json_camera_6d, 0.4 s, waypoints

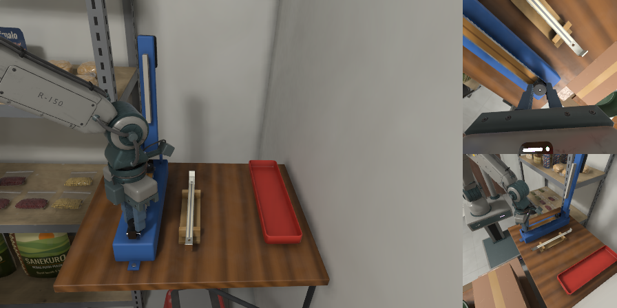R -204 140 669, -7 85 53, 77 38 -50, 26. Base. Camera 575, 7 -85 -53
{"arm": {"position": [-0.204, 0.140, 0.669], "rotation": [0.629, -0.370, 0.683, 0.773, 0.383, -0.505], "gripper": 0.026}, "base": [0.000, 0.000, 0.000]}

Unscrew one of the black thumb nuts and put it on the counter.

{"arm": {"position": [-0.205, 0.140, 0.669], "rotation": [-0.158, -0.527, 0.835, 0.985, -0.020, 0.174], "gripper": 0.017}, "base": [0.000, 0.000, 0.000]}
